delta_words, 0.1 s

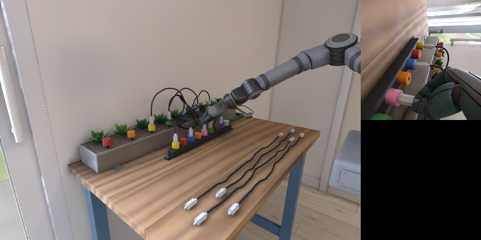R 100 271 828, -40 74 54, -84 -7 -54, 0, tips 10 36 103, 13 51 106, 5 38 54. Base. Camera 354, 0 30 95, 100 1 0

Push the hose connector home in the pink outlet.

R right 5 down 14 away 6 tipright 1t505514494i504479492m500500500 B500500500
